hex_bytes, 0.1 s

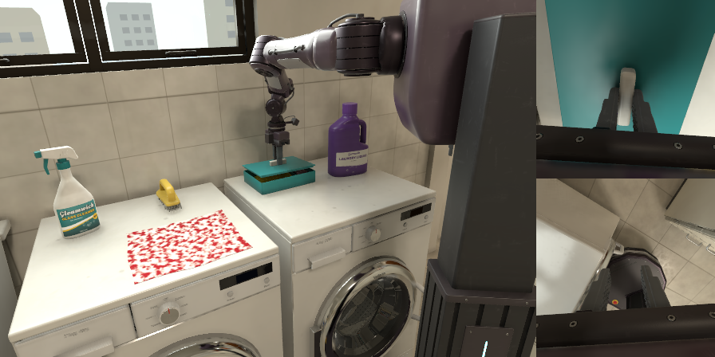R 623 344 1072, 0 100 1, 89 1 -46, 36. L 20 397 1229, 0 100 -4, 47 -4 -88, 15. Base. Camera 1335, -2 35 93, 100 5 0

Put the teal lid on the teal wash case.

800800800800800800AC88017FF826800800800FCC800800800
